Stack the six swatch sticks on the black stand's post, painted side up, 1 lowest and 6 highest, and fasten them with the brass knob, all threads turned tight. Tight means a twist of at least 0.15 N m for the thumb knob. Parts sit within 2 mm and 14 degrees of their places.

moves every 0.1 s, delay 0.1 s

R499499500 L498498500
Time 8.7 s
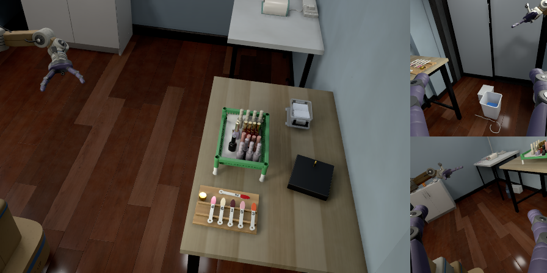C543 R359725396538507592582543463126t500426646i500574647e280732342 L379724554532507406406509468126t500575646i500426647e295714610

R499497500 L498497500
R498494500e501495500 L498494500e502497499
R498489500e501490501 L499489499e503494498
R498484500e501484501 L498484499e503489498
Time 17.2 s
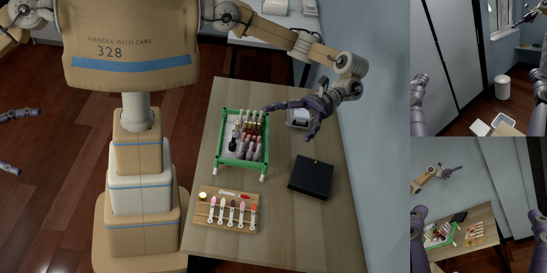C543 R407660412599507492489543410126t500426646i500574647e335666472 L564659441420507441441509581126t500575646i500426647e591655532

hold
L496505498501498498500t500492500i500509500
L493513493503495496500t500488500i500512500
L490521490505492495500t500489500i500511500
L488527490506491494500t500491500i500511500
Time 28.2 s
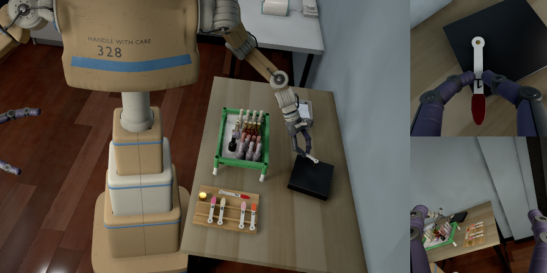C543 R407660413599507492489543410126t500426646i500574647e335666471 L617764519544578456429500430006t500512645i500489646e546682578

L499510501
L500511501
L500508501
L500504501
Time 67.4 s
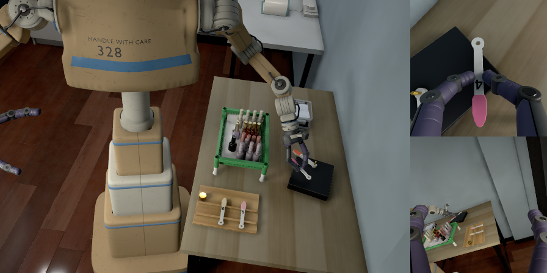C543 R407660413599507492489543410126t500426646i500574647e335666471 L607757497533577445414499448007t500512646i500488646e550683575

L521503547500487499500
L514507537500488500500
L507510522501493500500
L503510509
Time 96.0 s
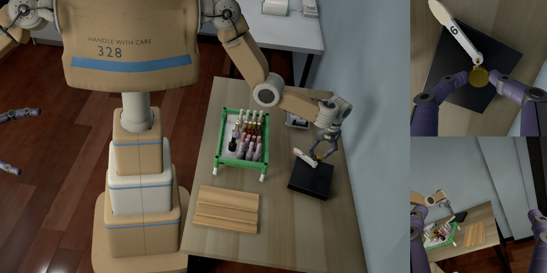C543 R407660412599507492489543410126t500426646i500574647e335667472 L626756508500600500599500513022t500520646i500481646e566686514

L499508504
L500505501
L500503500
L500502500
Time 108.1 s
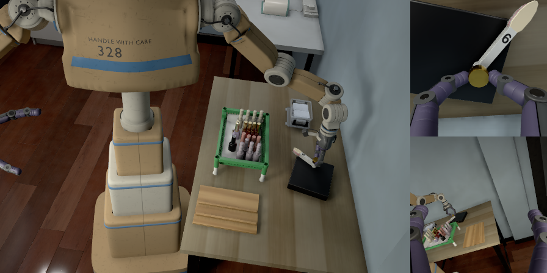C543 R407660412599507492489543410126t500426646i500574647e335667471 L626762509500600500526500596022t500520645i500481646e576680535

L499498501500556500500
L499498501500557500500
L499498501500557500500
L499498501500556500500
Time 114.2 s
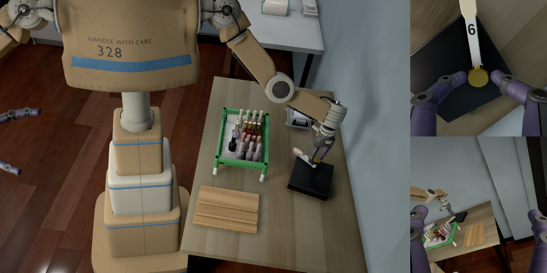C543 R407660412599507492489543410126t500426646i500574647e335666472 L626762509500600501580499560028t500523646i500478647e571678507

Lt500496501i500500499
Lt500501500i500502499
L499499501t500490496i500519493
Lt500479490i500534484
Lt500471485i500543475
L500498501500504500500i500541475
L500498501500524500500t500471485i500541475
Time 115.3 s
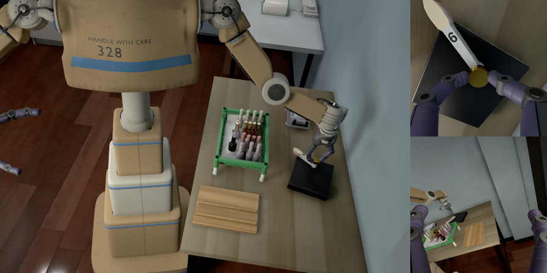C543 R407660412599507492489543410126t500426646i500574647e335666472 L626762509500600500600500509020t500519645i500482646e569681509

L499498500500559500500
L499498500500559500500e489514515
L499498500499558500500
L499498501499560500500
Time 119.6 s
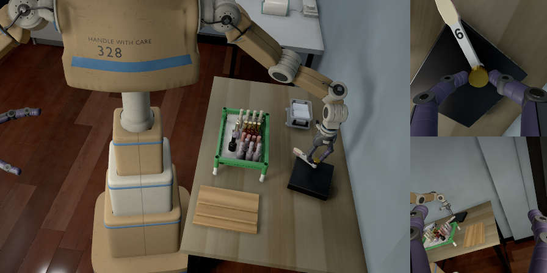C543 R407660413599507492489543410126t500426646i500574647e335667471 L626762509500600500594500533024t500521646i500480647e580676535

Lt500509500i500492500
Lt500506500
Li500497500
L499496501
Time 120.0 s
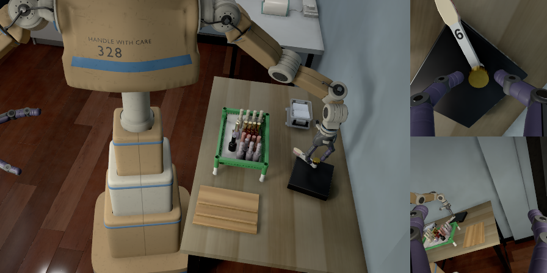C543 R407660412599507492489543410126t500426646i500574647e335667471 L626763509500600500594500533040t500529645i500472647e580676535

L499491501
L498484500499498498500t500500501
L494477501497491493500
L489473503496485488500e479519531
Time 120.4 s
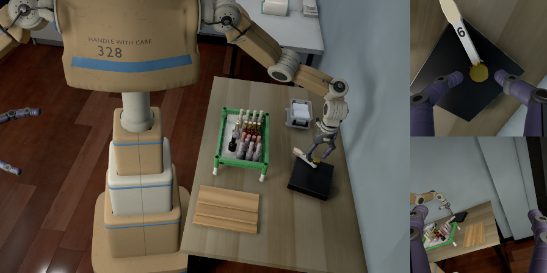C543 R408660412599507492489543410126t500426646i500574647e335667471 L626758509502600499593498535040t500529646i500472647e579676537

L486472507495483485500e483509543
L475477509494483487500e484501550
L465482509492484489500e478502545
L461482509490483487500e470504544
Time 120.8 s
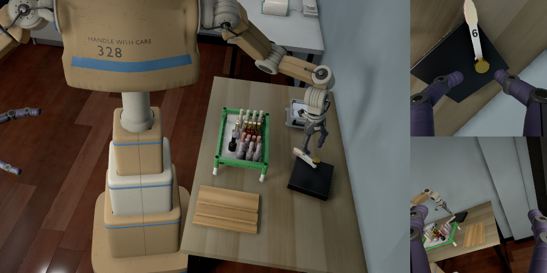C543 R407660413599507492489543410126t500426646i500574647e335667471 L618748511523597495580483557040t500529646i500472647e571681554

L456481510488480485500e454513543
L462484509488483487500e448515533
L478489506491488491500e456511522
L489495503493492494500e462507516
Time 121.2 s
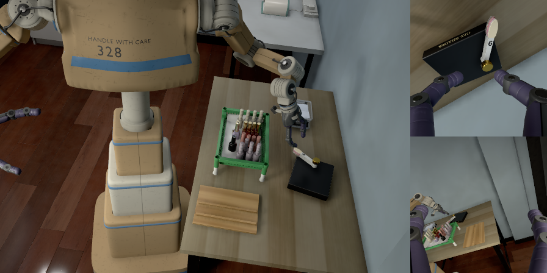C543 R407660413599507492489543410126t500426646i500574647e335666471 L603741514544589490560479577040t500529646i500472647e553685570

L492497501494493495500e467502517
L493496502494494494500e474492523
L493495502494494494500e486483528
L493495504495494495500e496480524
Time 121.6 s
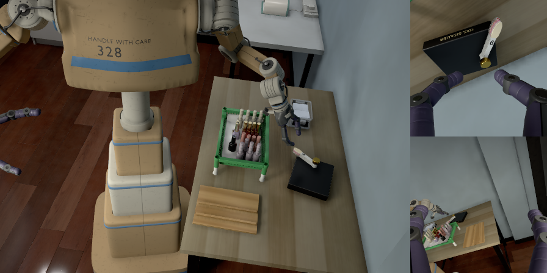C543 R407660412599507492489543410126t500426646i500574647e335666471 L600740515552584488550481585040t500529646i500472647e539685577

L496496505e500486514
Le501494505
hold
hold
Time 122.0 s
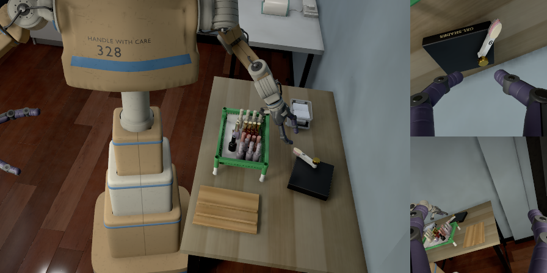C543 R407660412599507492489543410126t500426646i500574647e335666471 L598739515556582487546483587040t500529646i500472647e538680583

hold
hold
L501500501
hold
L501499501
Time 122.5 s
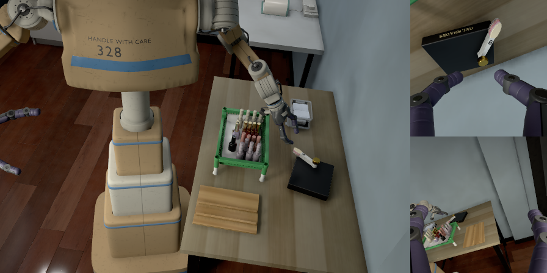C543 R407660413599507492489543410126t500426646i500574647e335666471 L599739515556582487546483587040t500529646i500472647e538680584

hold
hold
hold
hold
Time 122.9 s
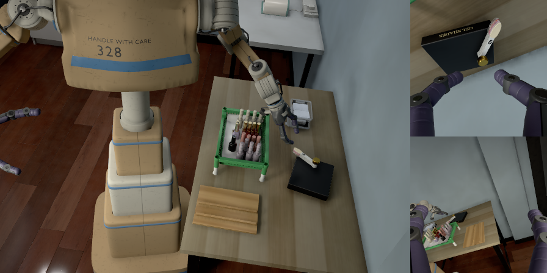C543 R407660412599507492489543410126t500426646i500574647e335666471 L599739515556582487546483587040t500529646i500472647e538680583

hold
hold
hold
hold
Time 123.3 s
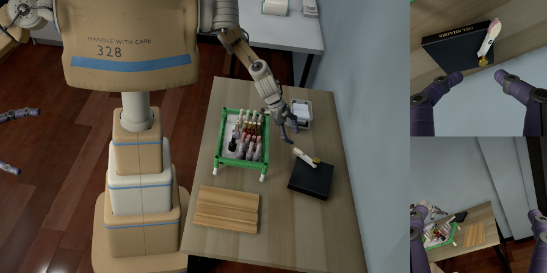C543 R407660412599507492489543410126t500426646i500574647e335666471 L599739515556582487546483587040t500529646i500472647e538680583

hold
hold
hold
hold
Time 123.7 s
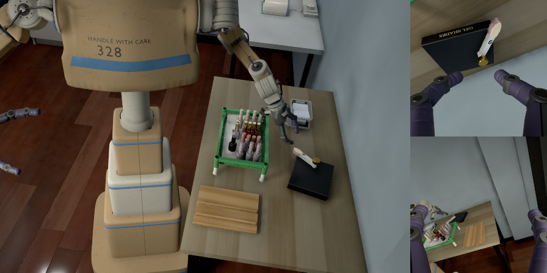C543 R407660412599507492489543410126t500426646i500574647e335666471 L599739515556582487546483587040t500529646i500472647e538680583

done
